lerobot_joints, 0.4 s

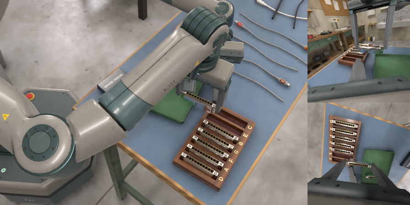R joints 80 35 -68 84 82 -97 -17, 708 -221 86, 8 12 -99, -89 45 -2, 99. L joints 66 0 -57 37 120 -63 98, 763 -184 38, -4 -95 -31, -100 5 -1, 0. Torso joints 646. Camera 627 -688 745, -4 56 -83, 100 7 0
{"right_j1.pos": 80.5, "right_j2.pos": 35.4, "right_j3.pos": -68.3, "right_j4.pos": 84.4, "right_j5.pos": 81.5, "right_j6.pos": -97.0, "right_j7.pos": -17.2, "right_grip.pos": 77, "left_j1.pos": 65.7, "left_j2.pos": -0.1, "left_j3.pos": -57.0, "left_j4.pos": 37.4, "left_j5.pos": 120.0, "left_j6.pos": -62.8, "left_j7.pos": 97.5, "left_grip.pos": 0, "t1.pos": 646.2}

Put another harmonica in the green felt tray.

{"right_j1.pos": 79.7, "right_j2.pos": 31.5, "right_j3.pos": -69.5, "right_j4.pos": 94.7, "right_j5.pos": 82.5, "right_j6.pos": -97.6, "right_j7.pos": -6.0, "right_grip.pos": 69, "left_j1.pos": 65.8, "left_j2.pos": -0.3, "left_j3.pos": -57.2, "left_j4.pos": 36.7, "left_j5.pos": 119.8, "left_j6.pos": -62.9, "left_j7.pos": 97.4, "left_grip.pos": 0, "t1.pos": 646.7}
